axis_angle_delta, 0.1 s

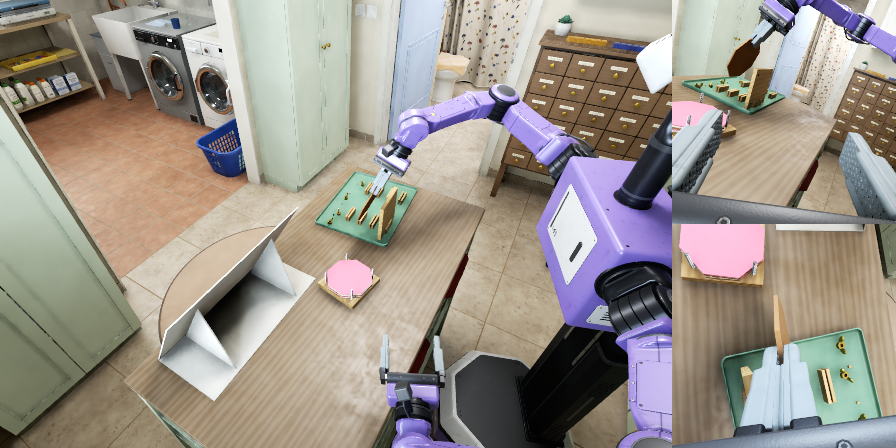R 596 -174 209, 40 32 -86, 90 -30 31, 3. L 467 285 163, 8 -100 6, -99 -7 13, 94. Base. Camera 542 709 868, 14 -73 -67, -98 -19 -1

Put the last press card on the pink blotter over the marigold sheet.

right position: -0.1 4.6 -1.1; rotation: -0.35 -0.93 -0.13 11.1; gripper: 0.0
left position: 0.0 0.0 0.0
base: 0.0 0.0 0.0
